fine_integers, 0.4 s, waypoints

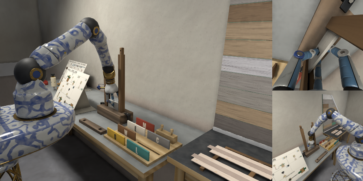R 586 166 55, 15 1 -99, 99 -2 15, 20, tips 0 -5 144, 20 15 147, -20 15 147. Base. Camera -173 -824 497, 67 69 -27, 72 -70 2
58597,16576,5504,21732,21223,1800,2036,0,-474,14441,2012,1480,14695,-2013,1451,14681,0,0,0

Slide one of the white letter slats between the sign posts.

58879,16580,5504,21685,21165,1800,2302,0,-680,14460,2183,1501,14699,-2172,1465,14687,-15,-31,0
